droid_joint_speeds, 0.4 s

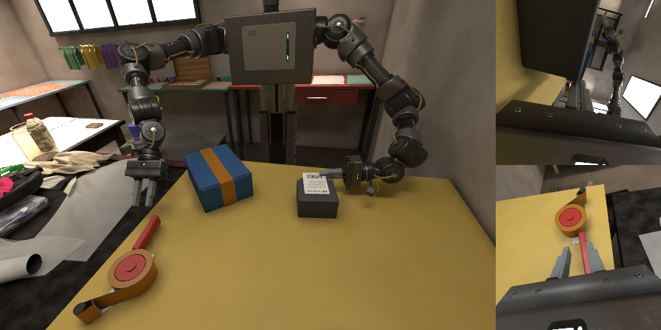R joints 89 31 -122 76 -20 -24 -56, 765 -267 937, 74 9 -67, 12 -99 0, 30. L joints 25 46 -40 73 -56 48 102, 475 240 878, 13 -99 -9, 2 -9 100, 0. Torso joints 795. Base. Camera 1167 187 1366, -80 -25 -54, -25 97 -8

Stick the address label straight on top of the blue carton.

[0.00, 0.00, 0.00, 0.00, 0.00, 0.00, 0.00, 0.73, 0.05, -0.02, -0.04, -0.07, -0.01, 0.03, -0.03, 1.00, 0.000, 0.000, 0.000, 0.000]
